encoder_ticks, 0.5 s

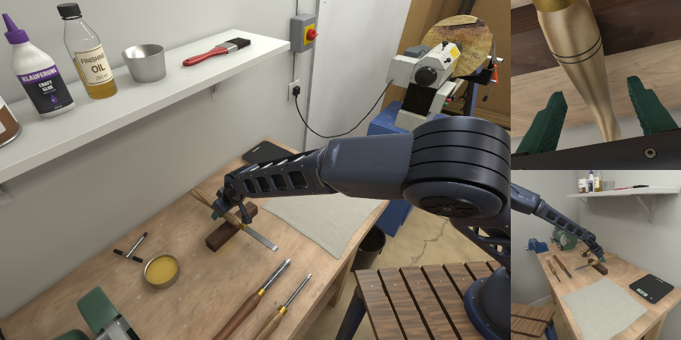R joints -95 43 -39 97 39 23 -8, 502 691 946, 34 35 -87, -72 70 0, 62. Camera -144 589 1682, 75 -2 -66, -6 -100 -4
966,2540,1600,3155,2487,2307,1956,62

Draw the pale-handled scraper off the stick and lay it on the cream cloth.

918,2495,1560,3192,2454,2334,1984,62
